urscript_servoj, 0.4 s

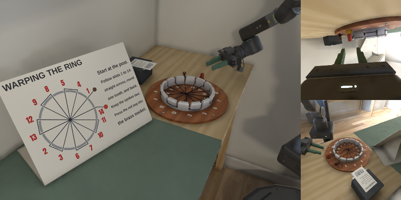R joints 11 45 83 78 80 55, 578 104 85, 20 94 -27, -98 21 3, 36. Torso joints 338. Camera -130 921 598, 68 -47 -56, -56 -83 1
servoj([0.1943, 0.7886, 1.4439, 1.3636, 1.3974, 0.9532])
rq_move(172)
set_torso([0.338])

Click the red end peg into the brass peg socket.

servoj([0.2196, 0.6511, 1.4123, 1.3254, 1.4573, 1.1146])
